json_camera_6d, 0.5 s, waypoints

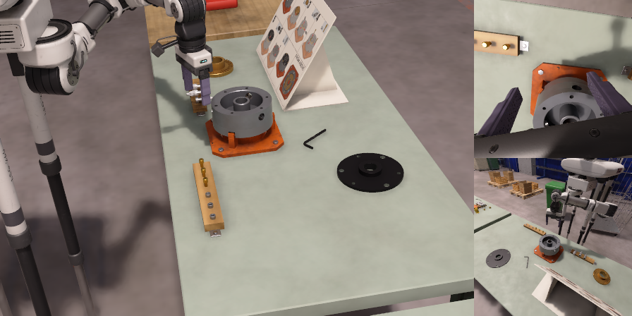R -99 -163 1725, 7 84 54, -49 -45 75, 86. Base. Camera 976, -6 -83 -55
{"arm": {"position": [-0.099, -0.163, 1.725], "rotation": [-0.869, 0.315, -0.381, -0.490, -0.447, 0.748], "gripper": 0.086}, "base": [0.000, 0.000, 0.000]}

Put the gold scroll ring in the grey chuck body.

{"arm": {"position": [-0.089, -0.242, 1.901], "rotation": [-0.746, 0.407, -0.527, -0.663, -0.375, 0.648], "gripper": 0.086}, "base": [0.000, 0.000, 0.000]}
